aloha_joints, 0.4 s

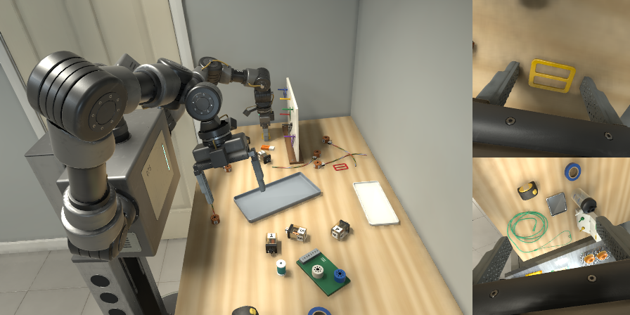R joints 162 16 -114 125 -71 47 -84, 371 -186 388, 21 -26 -94, 98 3 21, 110. L joints 107 73 -130 70 -69 13 91, 420 685 12, 0 -1 -100, -5 100 -1, 80. Torso joints 685. Base. Camera 465 -776 879, -11 82 -56, 99 6 -11
[1.867, 1.267, -2.270, 1.223, -1.207, 0.230, 1.587, 0.73, 2.830, 0.280, -1.992, 2.190, -1.231, 0.820, -1.458, 1.00, 0.685, 0.000, 0.000, 0.000]

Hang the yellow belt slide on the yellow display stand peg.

[1.865, 1.266, -2.271, 1.219, -1.205, 0.231, 1.586, 0.40, 2.830, 0.280, -1.992, 2.189, -1.231, 0.820, -1.459, 1.00, 0.685, 0.000, 0.000, 0.000]
